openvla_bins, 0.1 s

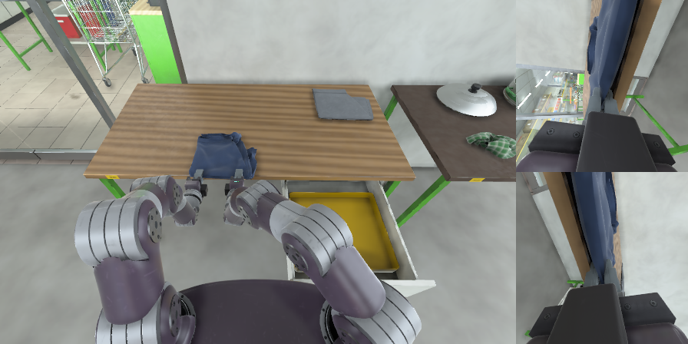R -77 8 947, 1 -61 79, 0 -79 -61, 13. L -235 8 941, 1 -62 79, 0 79 62, 9. Base. Head 0 52. Camera 972, 0 -62 -79

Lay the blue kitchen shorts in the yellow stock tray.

128 124 123 124 128 128 19 128 124 122 124 128 128 12 128 128 128 128 128
